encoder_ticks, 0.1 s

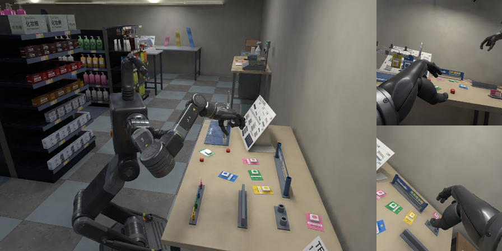R joints -6 93 41 130 64 -74 54, 426 -380 352, 42 -7 -90, 89 -16 43, 53, tips 15 13 125, 24 81 126, 7 81 125, -10 40 66, -21 39 59. L joints -10 60 -37 124 43 27 35, 315 108 83, 30 -91 -29, -74 -3 -67, 54, tips 15 -13 124, 24 -81 126, 6 -81 125, -10 -40 66, -22 -39 60. Torso joints 279. Base. Camera -103 -1309 827, 29 87 -40, 95 -32 1
1981,3102,2510,3528,2774,1212,2660,53,15,13,125,24,81,126,7,81,125,-10,40,66,-21,39,59,1929,2728,1629,3462,2542,2359,2446,54,15,-13,124,24,-81,126,6,-81,125,-10,-40,66,-22,-39,60,279,0,0,2048

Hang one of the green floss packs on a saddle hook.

1982,3101,2511,3529,2775,1211,2659,53,15,13,125,24,80,126,7,81,125,-10,40,66,-21,39,59,2130,2796,1483,3428,2360,2371,2574,54,15,-12,124,24,-81,126,6,-81,125,-10,-40,66,-21,-39,59,279,0,0,2048
